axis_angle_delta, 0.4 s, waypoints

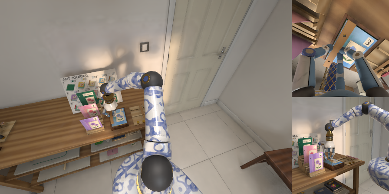R 565 -56 898, 2 3 -100, -40 -92 -4, 12, tips 0 -30 146, 6 2 147, -5 2 147. Base. Camera 2 98 1601, 55 -46 -70, -65 -76 0

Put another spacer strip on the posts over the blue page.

position: 0.0 0.0 -1.1; gripper: 1.0; thumb: 0.0 0.7 -0.2; index: -1.3 -0.6 -0.8; middle: 1.3 -0.6 -0.8
base: 0.0 0.0 0.0
